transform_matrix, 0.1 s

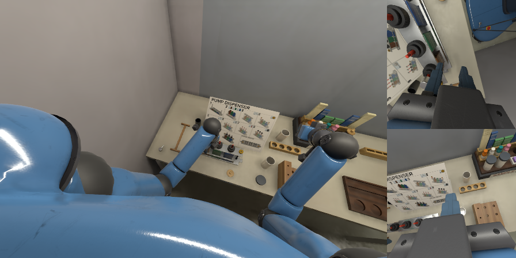R 542 -311 1224, 70 -3 -71, -4 -100 0, 0. L 439 49 1007, 0 0 -100, -86 52 0, 36. Base. Head 18 58. Camera 96 21 1753, 50 16 -85, 31 -95 0
right matrix: 0.709 -0.039 0.704 0.542 -0.027 -0.999 -0.028 -0.311 0.705 0.002 -0.710 1.224; gripper: 0.000
left matrix: -0.518 -0.855 0.001 0.439 -0.855 0.518 -0.001 0.049 0.001 -0.002 -1.000 1.007; gripper: 0.036
base: 0.000 0.000 0.000
head: 0.310 1.017

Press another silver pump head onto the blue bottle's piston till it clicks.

right matrix: 0.709 -0.039 0.704 0.542 -0.027 -0.999 -0.029 -0.311 0.705 0.002 -0.710 1.224
left matrix: -0.229 -0.973 0.002 0.417 -0.973 0.229 -0.001 0.099 0.001 -0.002 -1.000 0.984; gripper: 0.042
head: 0.308 1.017
